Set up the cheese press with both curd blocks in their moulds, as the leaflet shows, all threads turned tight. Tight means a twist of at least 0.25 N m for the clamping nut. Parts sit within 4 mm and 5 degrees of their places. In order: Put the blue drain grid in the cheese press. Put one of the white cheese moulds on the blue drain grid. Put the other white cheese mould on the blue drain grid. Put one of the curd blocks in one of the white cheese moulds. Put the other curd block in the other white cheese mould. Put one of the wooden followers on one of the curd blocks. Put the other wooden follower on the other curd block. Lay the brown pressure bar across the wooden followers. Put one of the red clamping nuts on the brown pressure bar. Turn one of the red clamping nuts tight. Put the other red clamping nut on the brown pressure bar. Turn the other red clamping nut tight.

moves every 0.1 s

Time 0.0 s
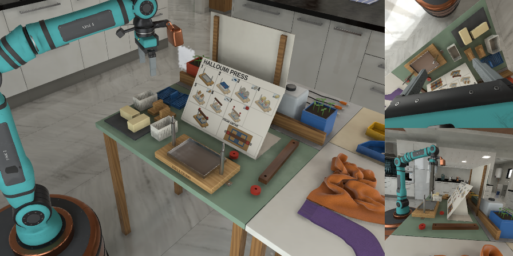C535 R461639544500600500457500590110

R499499500
R500501503
R501504509500499500500
R504511522500497500500
R507519536500494500460
R510527551500492500460
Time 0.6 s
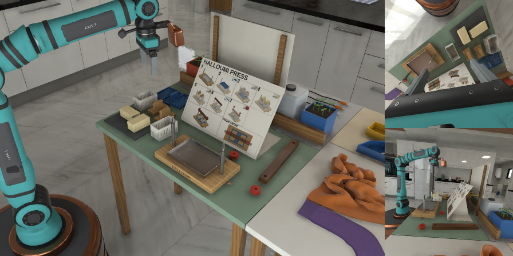C535 R462642549500600500455500589089

R512533562500491500460
R513537569500490500462
R513539572501490500500
R513539574501490500500
R513539574501490500500
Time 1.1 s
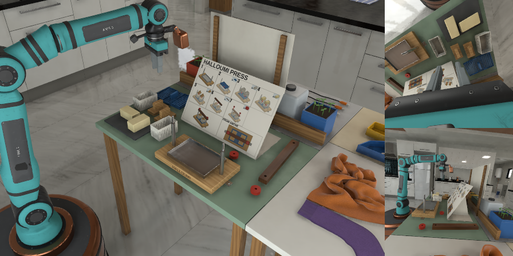C535 R468656574500600499444500583032

R514539574501490500500
R514540573501489500500
R514541573501489500500
R514543572501489499500
R514545570501490499500
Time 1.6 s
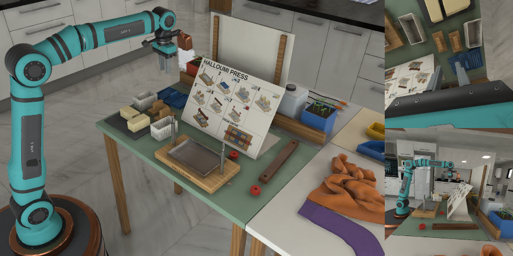C535 R473670600500600499434500575032

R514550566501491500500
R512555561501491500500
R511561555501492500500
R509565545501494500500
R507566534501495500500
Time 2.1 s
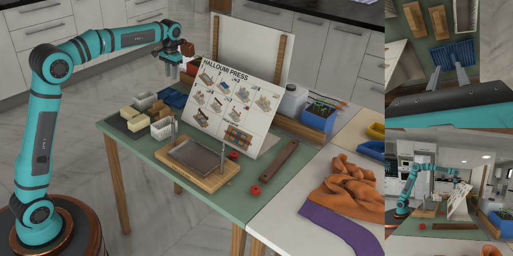C535 R478693626500600500425500566032

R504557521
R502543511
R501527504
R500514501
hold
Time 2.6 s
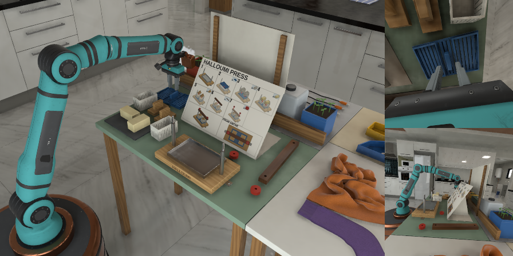C535 R479710632500600500423500564032

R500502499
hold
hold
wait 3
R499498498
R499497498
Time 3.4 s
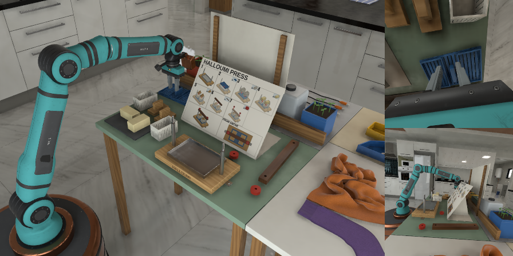C535 R479711632500600500423500564032

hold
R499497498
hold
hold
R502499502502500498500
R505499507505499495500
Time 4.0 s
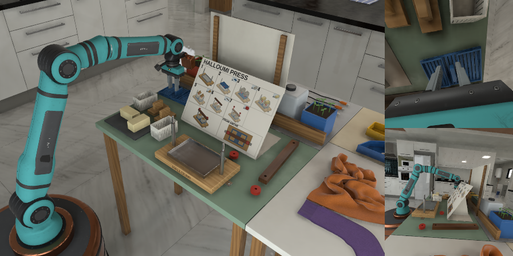C535 R479710632501600501423500564032

R509501514510499491500
R511504519514499488500
R510512517513499489500
R507519512
R504522506505499496500
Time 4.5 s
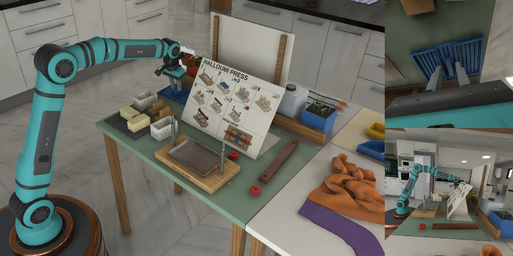C535 R483714638512598514423500563032

R502520502
R501513500
R500507499
hold
hold
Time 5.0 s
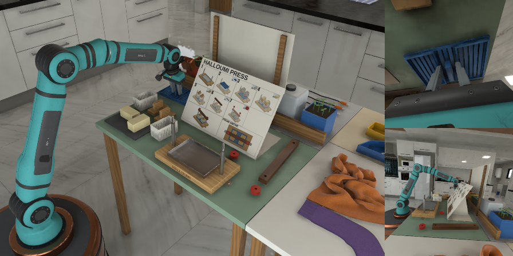C535 R483719638513598516422500563032

hold
R499498498500500500468
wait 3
R500498499
hold
hold
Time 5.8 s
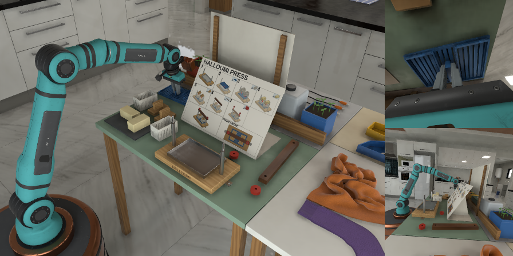C535 R483719638513598516422500563011

R499490499
R498481497
R493463490501502500500
R485448481501503499500
R475440467501505499500
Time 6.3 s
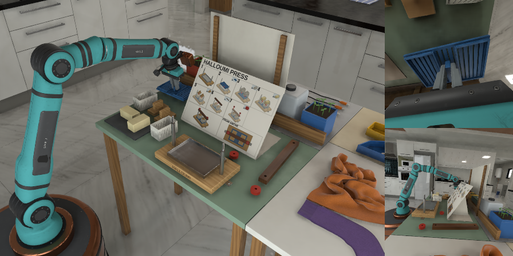C535 R481710635513598516424500564011

R466439454501506499500
R460445442501508499500
R459452434501509499500
R467459426501509499500
R480467420501509499500
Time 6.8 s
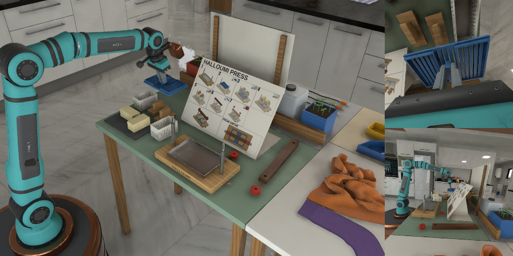C535 R468690613517597516431500572011

R499476416501508499500
R517484415501508499500
R532492417501506498500
R543498419501505498500
R550502421501504497500
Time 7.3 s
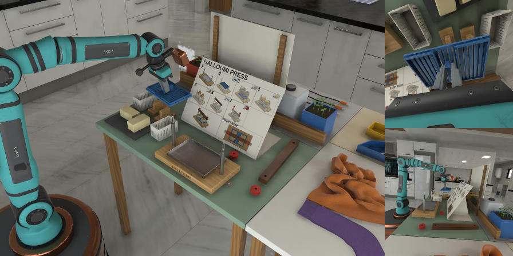C535 R476686582520597516437500578011

R554505423501504497500
R556506425
R557508426
R559510428
R560513428500500499500
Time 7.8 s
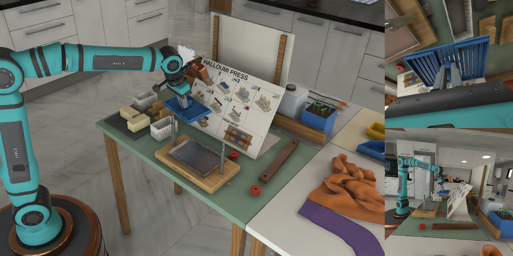C535 R497689554522596517439500580011

R560514429500499499500
R558516428500498499500
R551517425499496500500
R539519423499495500500
R516518425498493502500
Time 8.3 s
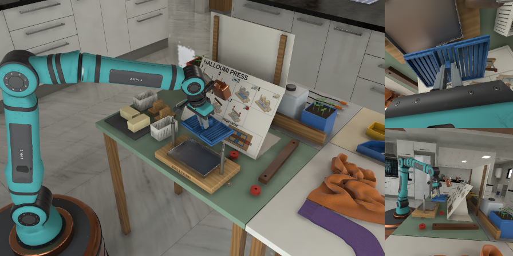C535 R516695527521596518436500577011

R492517431497492502500
R471516439496490503500
R460517449495490503500
R465519463496493503500
R475519478
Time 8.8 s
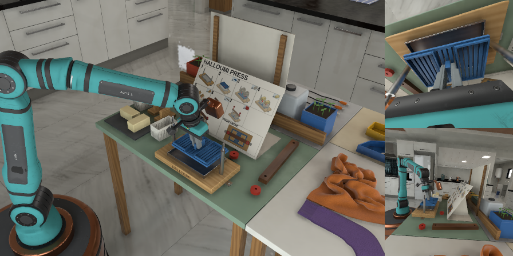C535 R506702506516597516428501570011

R487515490499498502500
hold
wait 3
R499499500
hold
hold
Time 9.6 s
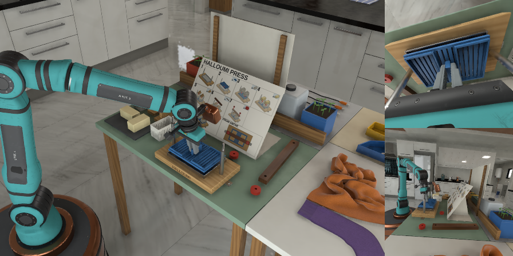C535 R504706504514598515427500569011

R498499501
hold
hold
R499498501
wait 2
R499500501
R499503501
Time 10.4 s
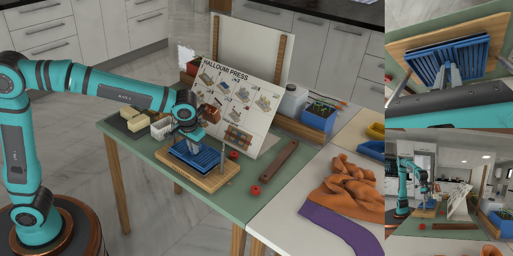C535 R504706504514598515427500569011

R499506501
R499510500
R499512500
R499512500
R499509500
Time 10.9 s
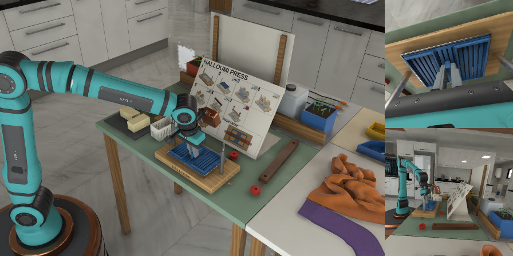C535 R504711504514598515427500569011

hold
hold
hold
hold
R499499501500500500513
hold
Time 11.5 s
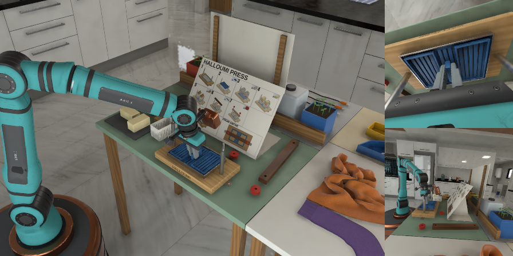C535 R504712504514598515427500569012

hold
hold
R498494500
R498487500
R498472501
R498453503
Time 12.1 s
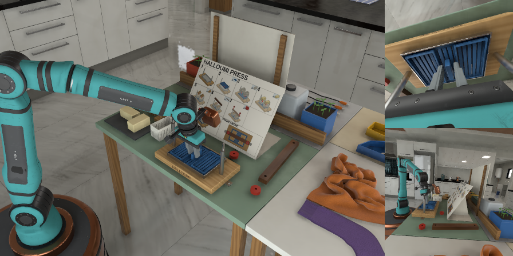C535 R504710504514598515427500569024

R498436508
R496425516499500501500
R494431527498501502500
R492448540497501503500
R489473553496502503540
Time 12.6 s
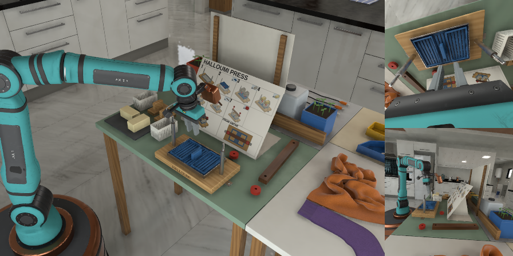C535 R503687509513598514427500569024

R485497565496502504540
R476515572495503505540
R467525574495503505526
R456529570495503506500
R445529564495503505500
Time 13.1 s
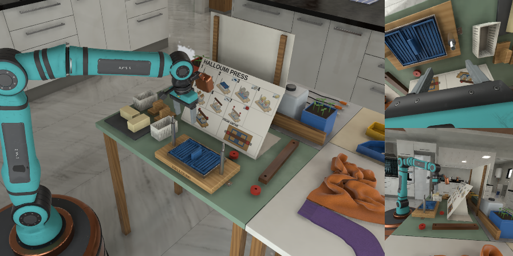C535 R495689537507600506430501572078

R439530556495503505500
R438531550496503505500
R448530538497502504500
R464527526498501503500
R479521514
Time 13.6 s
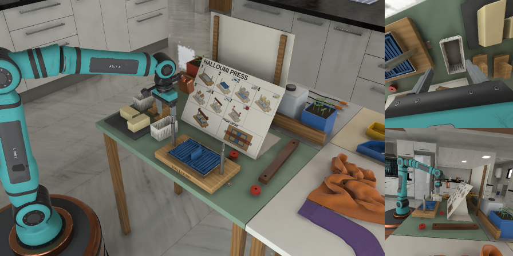C535 R474701555502600500433501574078

R490513506
R495506502500500501500
hold
hold
hold
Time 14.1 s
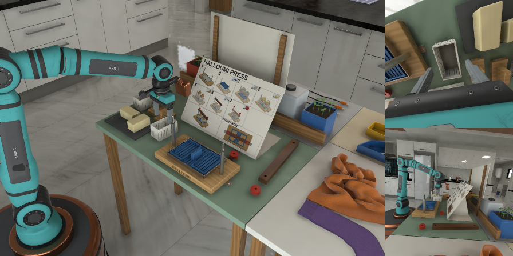C535 R472704557500600500432501574078

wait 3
R500498499
hold
hold
R500508499
R500516499
R500523499
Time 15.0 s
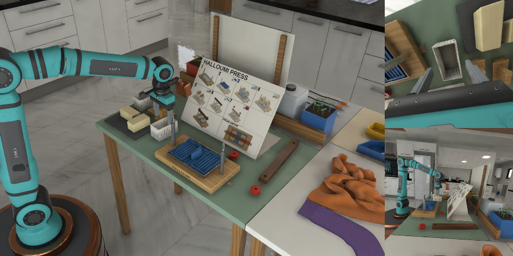C535 R472705556500600500432501574078

R499524500
R499518500
R499511500501500500460
R499505499500500500460
R499501499500500500460
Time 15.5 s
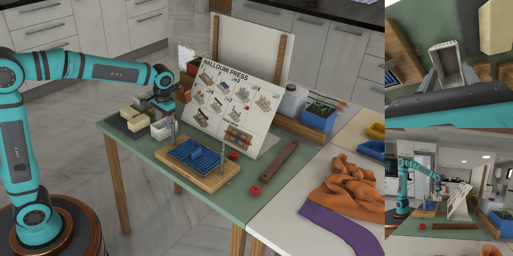C535 R472713556500600500433500574057

R499500499500500500490
R499499500500500500490
R500493499500500500490
R504485499501500499500
R517471496502499498500
R532461492504497496500
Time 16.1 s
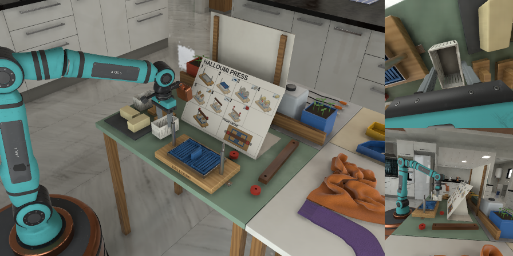C535 R474708556501600501432500574057

R550457486505495494500
R563459480506495493500
R569465470506496494500
R569473460504497496500
R560481449500497500500
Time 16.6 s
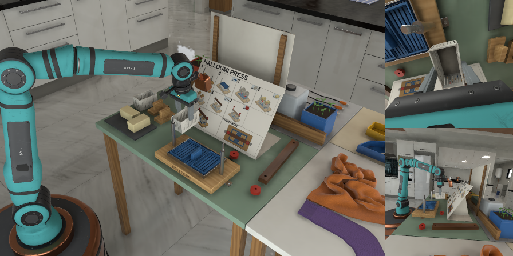C535 R498695546507599508428499570057

R547488441496496503500
R521494436493497505500
R496500435492498506500
R475505440
R465510449496501503500
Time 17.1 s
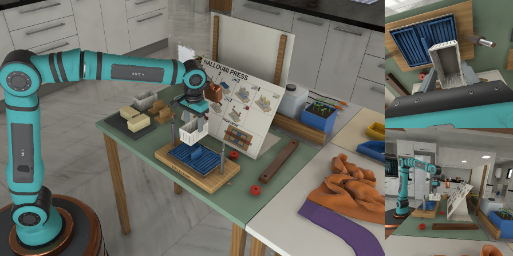C535 R503694523501600502426500567057

R469514465
R479516479
R489512491
R496508497
hold
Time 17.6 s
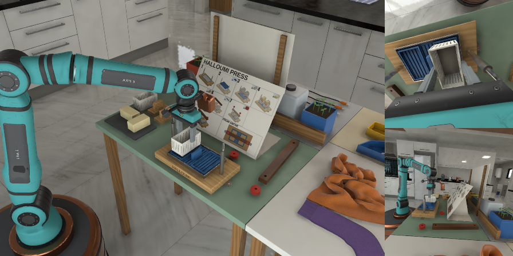C535 R497699516500600500427500568057

R498500500
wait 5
R498498501
hold
hold
R499500501
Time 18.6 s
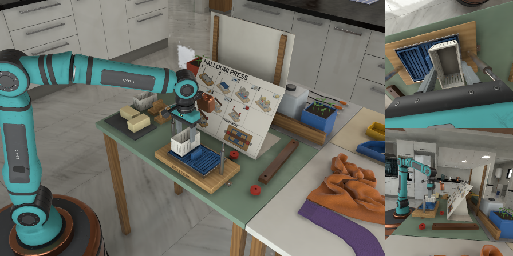C535 R496699516500600500427500568057

R499501500
R499504500
R499506500
R499507500
R499508500
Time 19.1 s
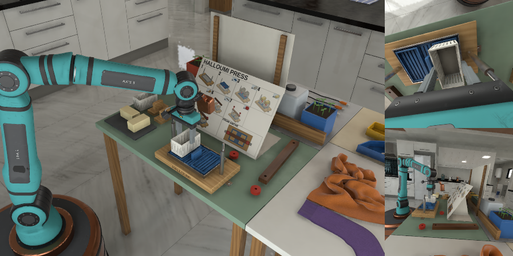C535 R496701516500600500427500568057

hold
hold
hold
hold
hold
R499499501500500500513
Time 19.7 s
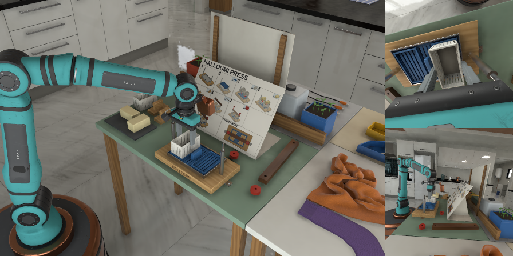C535 R496703516500600500427500568057

hold
hold
R499499500
R499495500
R499488500
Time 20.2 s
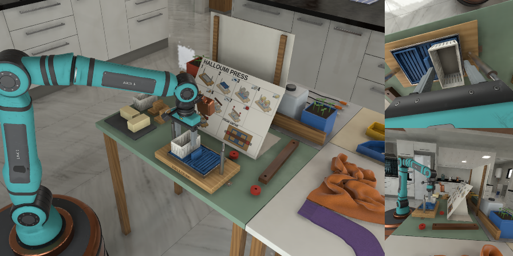C535 R496702516500600500427500568070

R499473500
R499455500
R497439503
R495428508
R489431519500501500500
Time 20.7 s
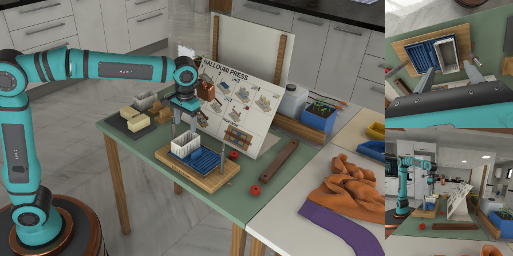C535 R496684517500600500427500568070

R482444533
R473466548500502500508
R467488562500502500500
R462505570500502500500
R460516575500502500500
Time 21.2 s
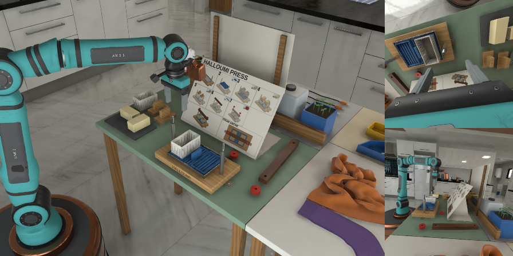C535 R486675537500600500428500570078

R459520576500503500500
R459523576
R459524576501503500500
R459524576
R459524576501502500500
